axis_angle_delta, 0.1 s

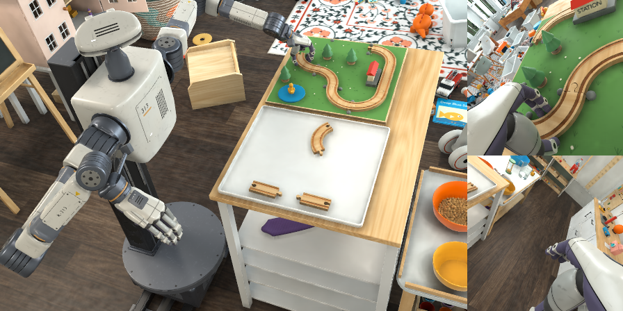R 356 -395 1073, 0 0 -100, 100 0 0, 96, tips 15 -12 123, 21 106 124, 4 106 125, -13 107 122, -28 104 102. L 404 639 831, -1 1 -100, -72 -69 0, 40, tips 15 -19 124, 23 -74 125, 6 -74 125, -10 -42 56, -22 -41 51. Base. Camera 920 -946 2069, -34 60 -72, 92 37 -13

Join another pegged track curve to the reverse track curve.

right position: 0.0 0.0 0.0
left position: 0.0 0.0 2.4; gripper: 5.3; thumb: 0.0 0.7 0.0; index: 0.0 -0.7 0.0; middle: 0.0 -0.7 0.0; ring: 0.0 0.2 0.3; little: 0.1 0.2 0.3
base: 0.0 0.0 0.0
